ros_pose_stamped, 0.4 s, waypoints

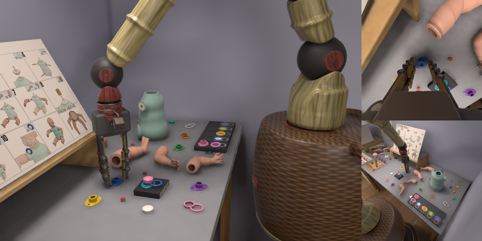R 613 82 30, -1 0 -100, -90 -44 1, 40. Base. Camera 460 936 437, -3 -96 -29, -100 4 -1
pose: {position: {x: 0.6134, y: 0.0819, z: 0.0295}, orientation: {x: 0.850, y: -0.527, z: -0.006, w: 0.003}}
gripper: {position: 0.0396}
base: {forward: 0.0000, left: 0.0000, turn_left: 0.000}

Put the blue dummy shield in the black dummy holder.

pose: {position: {x: 0.6140, y: 0.0826, z: 0.0256}, orientation: {x: 0.846, y: -0.534, z: -0.002, w: 0.003}}
gripper: {position: 0.0136}
base: {forward: -0.0001, left: -0.0002, turn_left: 0.000}
